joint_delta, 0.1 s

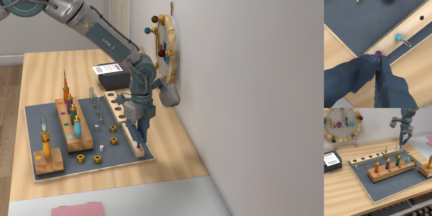R joints -7 59 74 0 46 50, 698 86 67, 0 1 -100, 68 73 1, 2. Torso joints 249. Base. Camera 625 -1000 822, 11 86 -51, 99 -10 4

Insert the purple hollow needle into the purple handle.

R500499500500500500498 B500500500
